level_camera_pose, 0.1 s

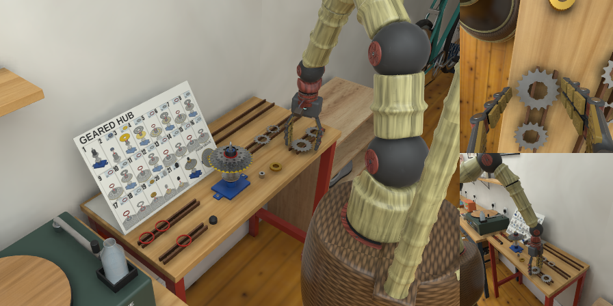R 248 890 1244, 0 100 0, -90 0 43, 86. Base. Camera 919, 0 60 80, 100 1 0
R562723561500600500410500543086 B500500500

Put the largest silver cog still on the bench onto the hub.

R562723561500600500410500543063
